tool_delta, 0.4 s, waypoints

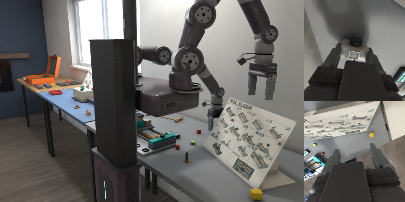R 416 208 913, 1 100 0, 30 0 -95, 81. L 380 520 1382, 0 100 0, -86 0 -51, 67. Base. Camera 567, 0 24 97, 100 1 0

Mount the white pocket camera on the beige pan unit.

R500500500 L483516404500500445490 B500500500
